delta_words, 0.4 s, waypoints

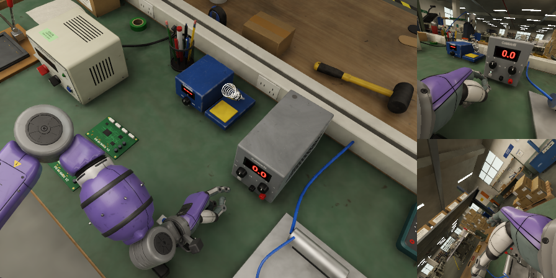R -21 348 -61, 45 2 89, 89 -5 -45, 96, tips 15 -12 123, 21 106 124, 4 106 125, -13 107 122. L 65 746 273, 68 73 5, -3 9 -100, 0, tips 33 -78 94, 29 -110 121, 5 -40 64, -10 -38 59. Camera 770, 3 83 55, 100 -4 0

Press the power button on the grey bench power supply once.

R right 0 L left 33 up 44 near 40 tipaway 0t500499501i500500500r501500500
